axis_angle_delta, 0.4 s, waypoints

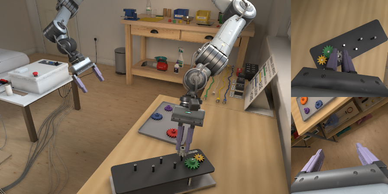R 411 15 126, -21 50 -84, 97 1 -24, 94. L 501 571 120, 47 19 -86, 37 -93 0, 17. Base. Camera 980 816 573, -68 -56 -47, -65 76 2

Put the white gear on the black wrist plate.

right position: 0.0 0.0 0.0
left position: -0.1 -0.1 -0.3; rotation: 0.33 -0.71 0.62 0.1; gripper: 0.0
base: 0.0 0.0 0.0
